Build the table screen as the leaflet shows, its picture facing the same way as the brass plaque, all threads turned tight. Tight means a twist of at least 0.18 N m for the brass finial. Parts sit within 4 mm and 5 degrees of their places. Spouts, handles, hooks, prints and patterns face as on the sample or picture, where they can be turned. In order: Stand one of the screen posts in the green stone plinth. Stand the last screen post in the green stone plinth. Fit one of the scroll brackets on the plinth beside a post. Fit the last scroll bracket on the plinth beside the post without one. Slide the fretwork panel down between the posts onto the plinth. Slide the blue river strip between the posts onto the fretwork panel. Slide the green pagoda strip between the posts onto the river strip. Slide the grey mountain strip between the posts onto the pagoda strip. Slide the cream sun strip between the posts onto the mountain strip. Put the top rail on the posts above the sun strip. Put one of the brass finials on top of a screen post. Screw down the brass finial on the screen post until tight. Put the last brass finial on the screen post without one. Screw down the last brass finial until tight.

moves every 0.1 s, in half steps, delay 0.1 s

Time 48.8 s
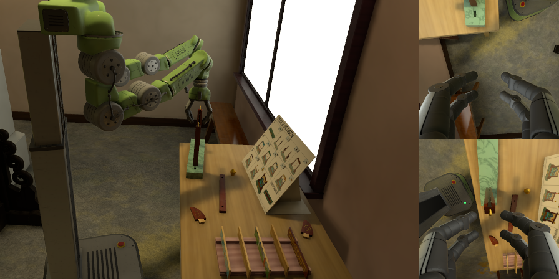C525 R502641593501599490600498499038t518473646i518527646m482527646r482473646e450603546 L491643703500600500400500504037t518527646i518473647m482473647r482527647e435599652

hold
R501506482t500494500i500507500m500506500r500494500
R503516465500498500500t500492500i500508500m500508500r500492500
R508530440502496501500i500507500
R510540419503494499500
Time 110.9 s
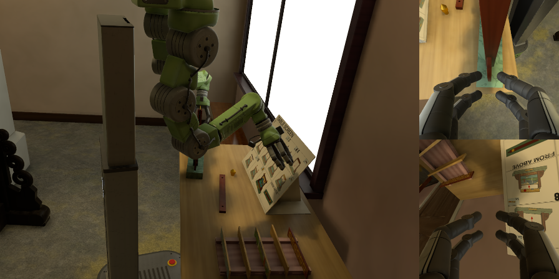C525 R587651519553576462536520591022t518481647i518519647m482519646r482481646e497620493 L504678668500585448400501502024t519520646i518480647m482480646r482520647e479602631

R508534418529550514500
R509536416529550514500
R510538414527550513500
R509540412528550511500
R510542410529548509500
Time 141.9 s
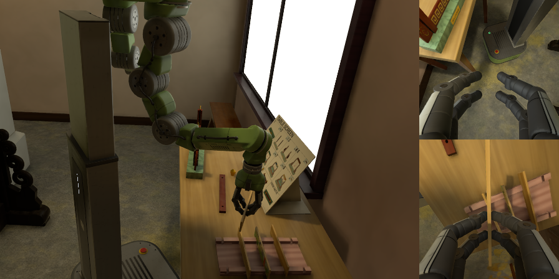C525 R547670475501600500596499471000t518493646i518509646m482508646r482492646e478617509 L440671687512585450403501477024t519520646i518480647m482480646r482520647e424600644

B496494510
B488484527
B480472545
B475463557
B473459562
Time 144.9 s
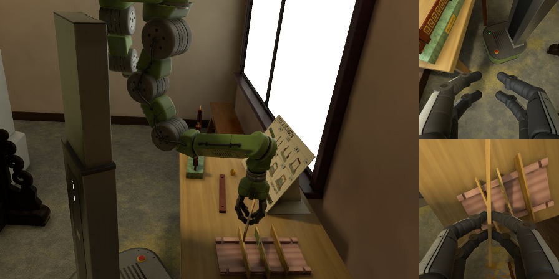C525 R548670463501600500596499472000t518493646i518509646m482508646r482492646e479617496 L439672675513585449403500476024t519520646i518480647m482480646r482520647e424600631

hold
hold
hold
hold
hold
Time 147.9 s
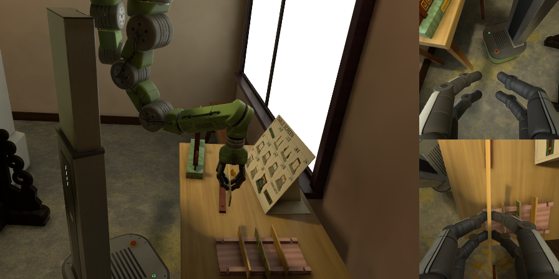C525 R531655491500600500600500498000t518493646i518509646m482508646r482492646e465611521 L422671702513586450403501476024t519520646i518480647m482480646r482520647e408600657

B503563500
B502564500
B502565500
B503564499
B503563499
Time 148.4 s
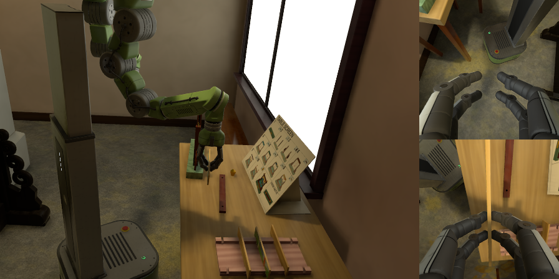C525 R513655520500600500600500498000t518493646i518509646m482508646r482492646e448611550 L404671731513585450403501476024t519520646i518480647m482480646r482520647e391600685

B503560500
B502557500
B502553500
B502549500
B502544500
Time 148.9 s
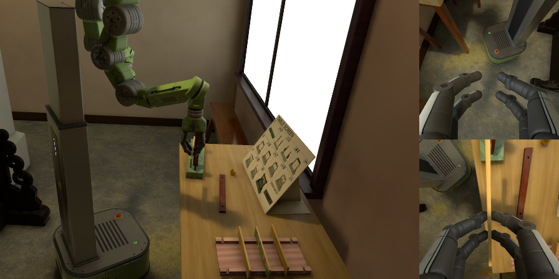C525 R497655546500600500600500498000t518493646i518509646m482508646r482492646e432611576 L389671757513585450403501476024t519520646i518480647m482480646r482520647e375600712

B502538500
B502531499
B501524500
B500517500
B500509500
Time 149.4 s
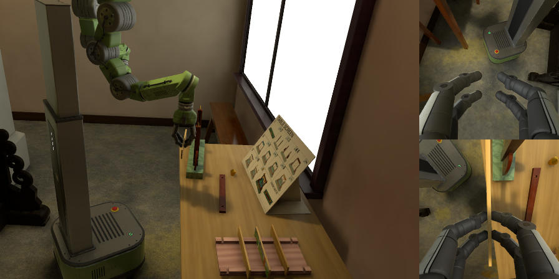C525 R488655561500600500600500498000t518493646i518509646m482508646r482492646e422611592 L380671772513585449403501476024t519520646i518480647m482480646r482520647e366600728

hold
hold
hold
hold
hold
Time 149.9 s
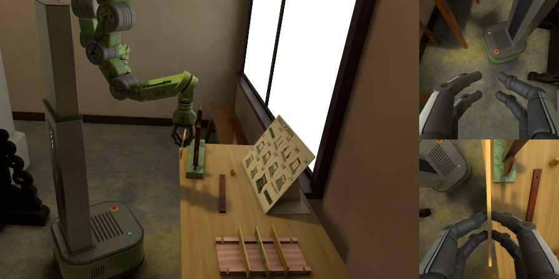C525 R488655561500600500600500498000t518493646i518509646m482508646r482492646e421611594 L380671772513586450403501477024t519520646i518480647m482480646r482520647e364600730

hold
hold
R499500497
hold
hold
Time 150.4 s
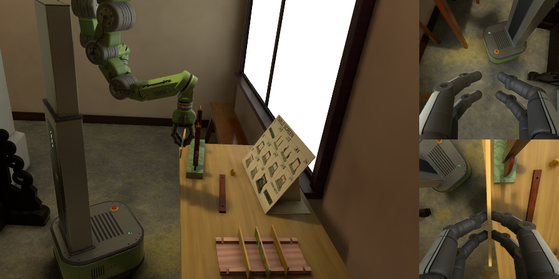C525 R488655561500600500600500498000t518493646i518509646m482508646r482492646e421611594 L379671773513585450403501476024t519520646i518480647m482480646r482520647e364600730

R505486496
R512466495
R525438496
R539420496
R550410500
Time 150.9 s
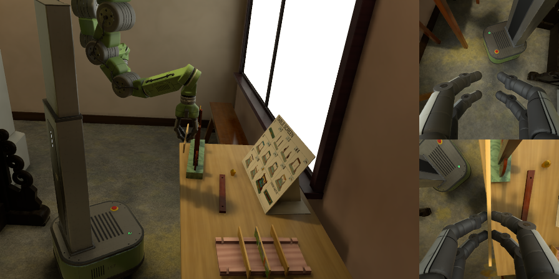C525 R492646560500600500600500498000t518493646i518509646m482508646r482492646e424608592 L380671773513585450403501477024t519520646i518480647m482480646r482520647e364600730

R556412510
R560428533
R559446555
R548470579e525456516 Le500502500
R534488596500500500500
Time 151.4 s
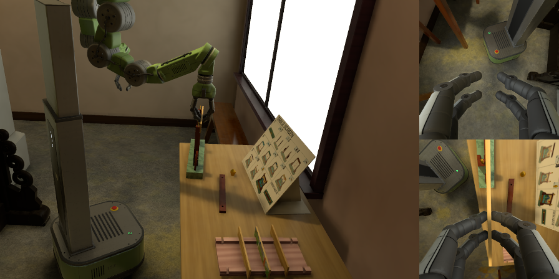C525 R507628569499600500600501498000t518493646i518509646m482508646r482492646e437594590 L380671773513585450403501477024t519520646i518480647m482480646r482520647e364600730

R519502604
R504512605
R492516603e486514526 Le500502500
R485520603t500516492i500476487r500522489e481514526
R477522601e479514522
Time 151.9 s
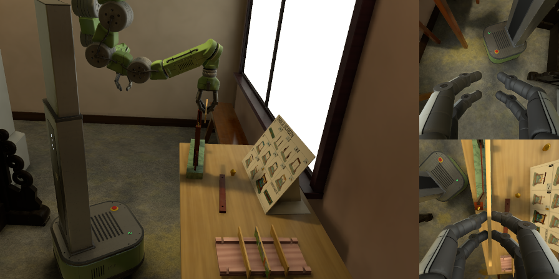C525 R509630597499600499600501498000t518493646i518509646m482508646r482492646e438592597 L380671773513586450403500477024t519520646i518480647m482480646r482520647e364600730

R472526597e480516521
R473526579502502501500e481512515
R478528556e485512510
R488530530 Le501492503
R495530509
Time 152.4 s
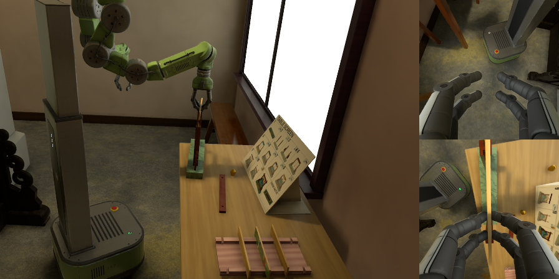C525 R503637618499600499600501497000t518493646i518509646m482508646r482492646e432596601 L380671773513585450403501477024t519520646i518480647m482480646r482520647e364601729

R499518497
hold
hold
hold
hold
hold
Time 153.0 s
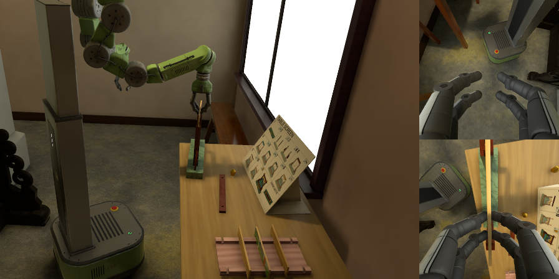C525 R503640618499600500600501497000t518493646i518509646m482508646r482492646e432598602 L380671773513585450403501477024t519520646i518480647m482480646r482520647e364600730

R499508497501498498500
R496518498501496498500
R496524498
R499526497
R499530497
R499538497
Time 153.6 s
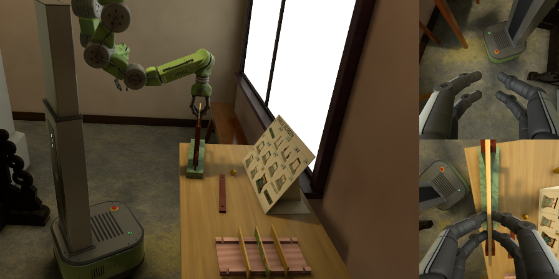C525 R503645618499600500600501499000t518493646i518509646m482508646r482492646e431601601 L380671773513585450403501477024t519520646i518480647m482480646r482520647e364600730

R499556497
R499574497
R499584497
R499584497
R499584497
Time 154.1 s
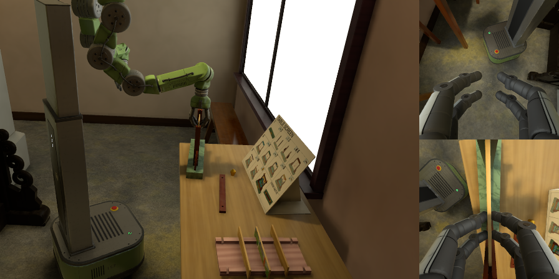C525 R503661618499600500600501499000t518493646i518509646m482508646r482492646e429609601 L380671773513585450403501477024t519520646i518480647m482480646r482520647e364600730

R499582497
R498572499
R498556499
R499538497
R499522497
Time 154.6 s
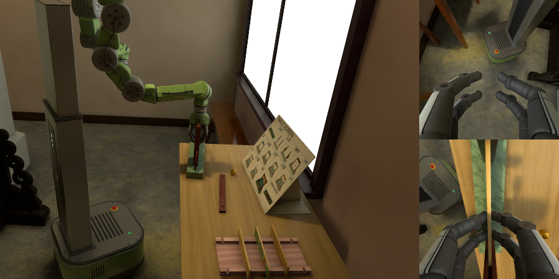C525 R503681618499600500600501499000t518493646i518508646m482508646r482492646e428615601 L380671773513585450403501476024t519520646i518480647m482480646r482520647e364600730

hold
R499502497
R499500497
hold
Rt500512495i500481491m500482491r500517492
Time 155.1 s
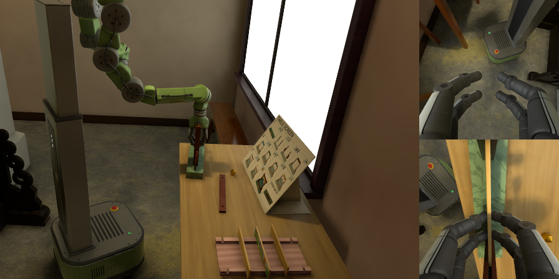C525 R503684618500600500600500499000t518493646i518508646m482508646r482492646e428616601 L379671773513585450403501477024t519520646i518480647m482480646r482520647e364600730

Rt500504498i500493497m500494497r500506497
Rt500499500i500501500m500501500r500499500
Rt500499500i500501500m500501500r500499500
Rt500498500i500502500m500501500r500499500
Rt500498500i500502500m500502500r500498500
Rt500496500i500504500m500504500r500496500
Ri500503500
Rm500502500
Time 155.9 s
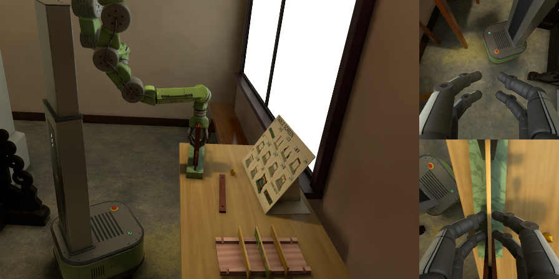C525 R503684618499600500600501499009t518488647i518513647m482513647r482488646e428616601 L380671773513585450403501477024t519520646i518480647m482480646r482520647e364600730

Rt500499500
R499496497t500497500i500502500m500502500r500497500
R498482499t500495500i500505500m500505500r500495500
R498466499r500495500
R499458497t500497500
R499460497
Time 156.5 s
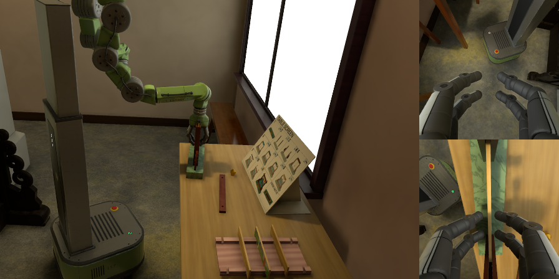C525 R503680618500600500600500499019t518482647i518518647m482517647r482483646e428615601 L380671773513585450403501477024t519520646i518480647m482480646r482520647e364600730

R499476497
hold
R501498498
hold
R499496497
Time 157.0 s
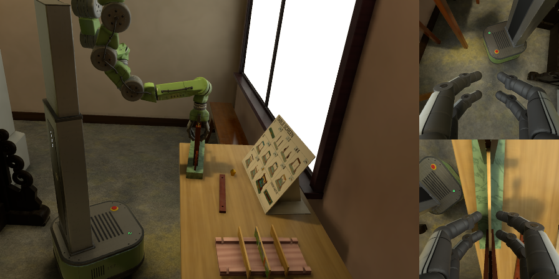C525 R503675618500600500600500499022t518481647i518519647m482519647r482481647e428614601 L380671773513585450403501477024t519520646i518480647m482480646r482520647e364600730

R499484497
R499464497
R498434499
R498408499
R498394499
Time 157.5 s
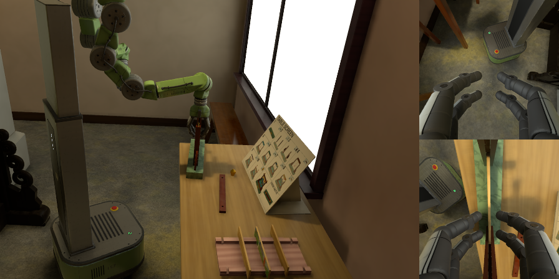C525 R503667618500600500600500499022t518481647i518519647m482519647r482481647e428612601 L380671773513585450403501477024t519520646i518480647m482480646r482520647e364600730

R501388498
R501390498499500502500
R501396498
R498420499
R498448499
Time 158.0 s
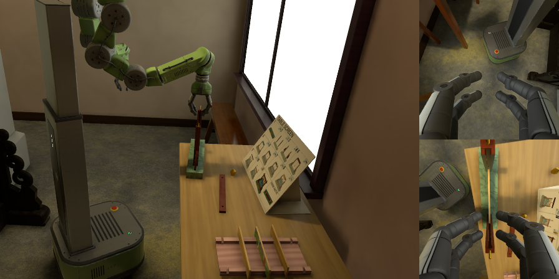C525 R503640618500600500600500499022t518481647i518519647m482519647r482481647e432601602 L380671773513585450403501477024t519520646i518480647m482480646r482520647e364600730

R499474497
Re498476499 Le500502500
hold
hold
hold
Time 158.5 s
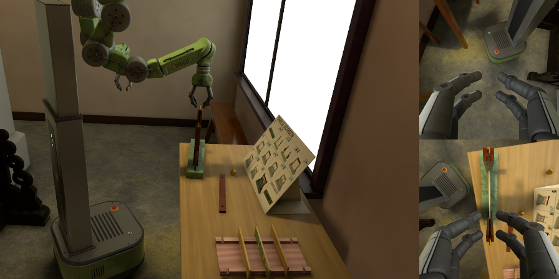C525 R503632618499600499600501499022t518481647i518519647m482519647r482481647e432593602 L380671773513585450403501477024t519520646i518480647m482480646r482520647e364600730

hold
B499496502
B496488505
B493478508
B491468511
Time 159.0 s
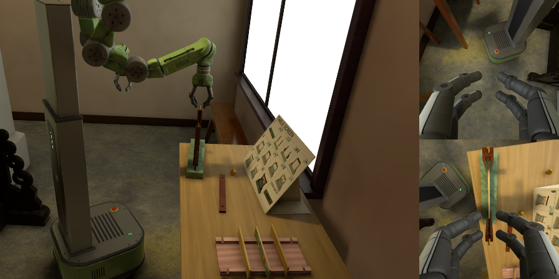C525 R504632618499600499600501500022t518481647i518519647m482519647r482481647e433593600 L379672771513585449403501476024t519520646i518480647m482480646r482520647e364600728

B489460514
B487453517
B485447520
B483441522
B482436523
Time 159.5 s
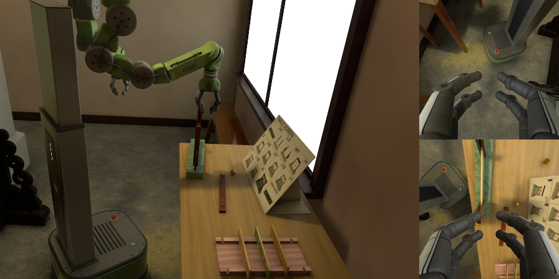C525 R512633601499600499600501506022t518481647i518519647m482519647r482481647e441594582 L378671747516585451405501470024t519520646i518480647m482480646r482520647e366600706

B482434524
B482432525
B481432526
B481432525
B481434524
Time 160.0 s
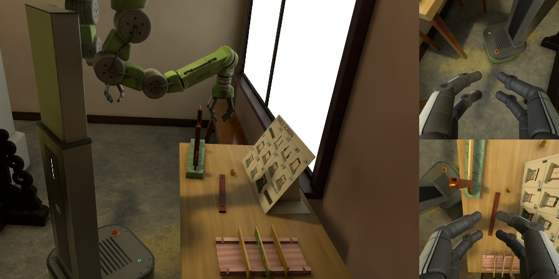C525 R526633580499600499599501515022t518481647i518519647m482519647r482481647e457593555 L380671713521585452408501461024t519520646i518480647m482480646r482520647e371600671

B482437523
B484442522
B486448519
B487454516
B489462514
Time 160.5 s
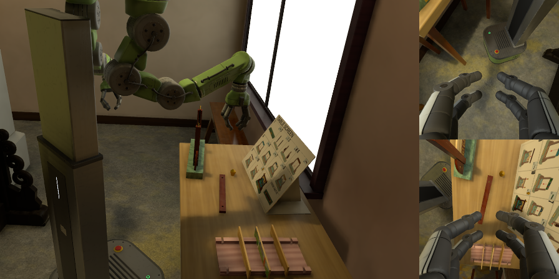C525 R540633561499600500597501523022t518481647i518519647m482519647r482481647e474593531 L384671682524586454411501454024t519520646i518480647m482480646r482520647e378600640

B491470512
B494479508
B497488504
hold
hold
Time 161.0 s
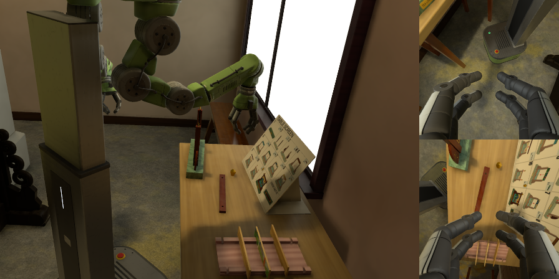C525 R546633555499600500597501526022t518481647i518519647m482519647r482481647e482593520 L386670671525586455413501452024t519520646i518480647m482480646r482520647e382600626

hold
hold
hold
hold
hold
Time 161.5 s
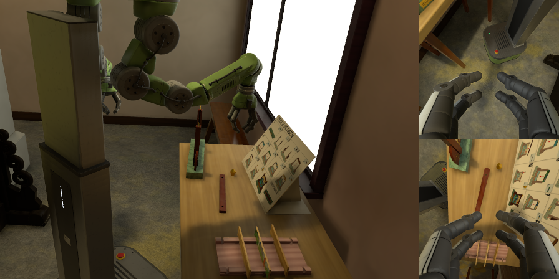C525 R545632556500600499597501526022t518481647i518519647m482519647r482481647e481593521 L385671672526585455413501452024t519520646i518480647m482480646r482520647e382600626

hold
hold
hold
R504508489500492500500
R510518474500484500500
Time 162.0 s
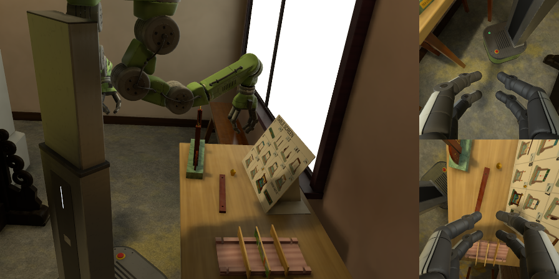C525 R546633555500600499597501526022t518481647i518519647m482519647r482481647e482593520 L386671672526585455413501452024t519520646i518480647m482480646r482520647e382600626

R520532456500470500500
R526542444500456500500
R532544438500446500500
R533540436500440500500
R532536438501440498500
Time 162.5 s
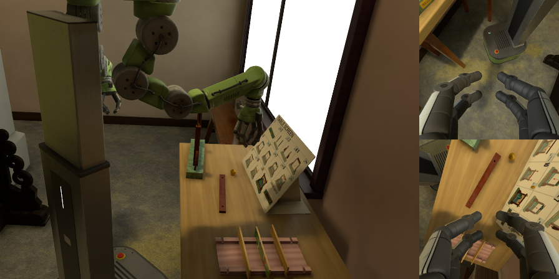C525 R552642543499600499581501559022t518481647i518519647m482519647r482481647e482597518 L386671672526585455413501452024t519520646i518480647m482480646r482520647e382600626

R530532441501440498500
R527528442500440500500
R525526441500440500500
R524524440501440498500
R521524441499440497500e508494490
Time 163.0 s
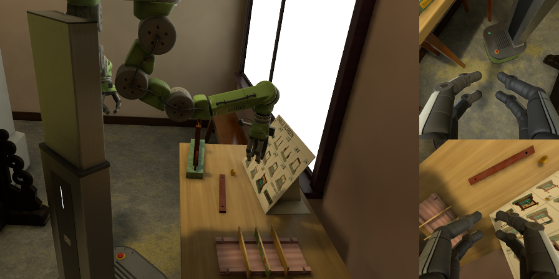C525 R560650528500600500538500592022t518481647i518519647m482519647r482481647e484597515 L386671672526585455413501452024t519520646i518480647m482480646r482520647e382600626

R518524442498440499500e508492490
R516522442498440499500e510494490
R513524443500440500500e508498489 Le500502500
R510526444500440500500e508498489 Le500504500
R508526443500440500500
